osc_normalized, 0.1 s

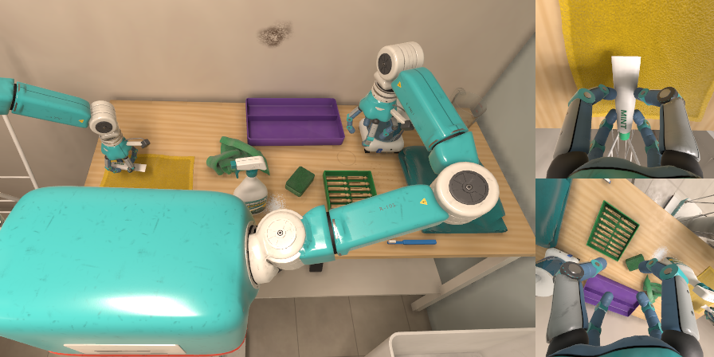R 364 -497 357, 0 1 -100, 21 98 1, 61, tips 0 -41 123, 34 0 124, 0 34 124, -34 0 124. L 429 190 82, 0 0 -100, -66 -75 0, 33, tips 0 25 122, 24 0 122, 0 -22 122, -22 0 122. Base. Camera -214 -200 992, 56 -6 -83, -1 -100 7

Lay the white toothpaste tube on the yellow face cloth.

[-0.031, -0.060, -0.057, -0.003, -0.004, -0.029, 0.28, 0.000, 0.015, -0.009, -0.054, 0.000, -0.019, 0.000, -0.054, -0.019, 0.054, 0.000, -0.019, 0.002, -0.046, -0.029, 0.001, 0.001, -0.007, 0.71, 0.000, 0.000, 0.000, 0.000, 0.000, 0.000, 0.000, 0.000, 0.000, 0.000, 0.000, 0.000, 0.000, 0.000, 0.000]
